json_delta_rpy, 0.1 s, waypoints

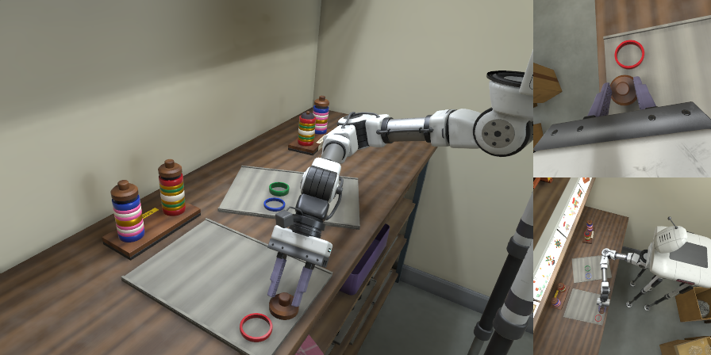R 503 458 43, -7 64 -77, 100 9 -1, 40. Base. Camera 241 943 588, 48 -74 -47, -83 -55 3

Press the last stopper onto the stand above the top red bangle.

{"arm": {"position": {"x": -0.1, "y": -0.6, "z": -2.7}, "rotation": {"roll": -0.4, "pitch": -0.1, "yaw": -0.5}}, "base": {"forward": -0.4, "left": 0.4, "turn_left": 0.0}}
